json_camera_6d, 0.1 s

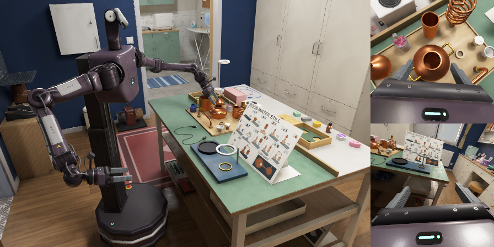R -244 211 1093, 94 -1 35, 34 10 -93, 110. L 224 -168 1931, 56 80 19, -32 43 -84, 90. Base. Camera 1634, -3 -89 -45
{"right": {"position": [-0.244, 0.211, 1.093], "rotation": [0.026, -0.995, -0.093, 0.344, 0.096, -0.934], "gripper": 0.110}, "left": {"position": [0.224, -0.168, 1.931], "rotation": [0.760, -0.414, -0.501, -0.321, 0.431, -0.843], "gripper": 0.090}, "base": [0.000, 0.000, 0.000]}

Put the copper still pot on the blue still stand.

{"right": {"position": [-0.243, 0.211, 1.093], "rotation": [0.026, -0.995, -0.092, 0.344, 0.096, -0.934], "gripper": 0.110}, "left": {"position": [0.238, -0.147, 1.937], "rotation": [0.761, -0.414, -0.499, -0.314, 0.438, -0.842], "gripper": 0.090}, "base": [0.000, 0.000, 0.000]}
